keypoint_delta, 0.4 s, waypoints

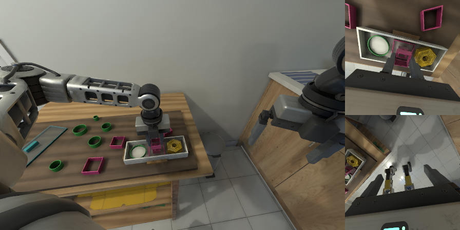R 253 252 174, 0 100 0, 92 0 -40, 110. L -67 409 309, 0 100 0, 99 0 14, 37. Base. Camera 1292, 0 66 75, 100 0 0

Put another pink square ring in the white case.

R500500500 L499507501496499499505499500 B500500500
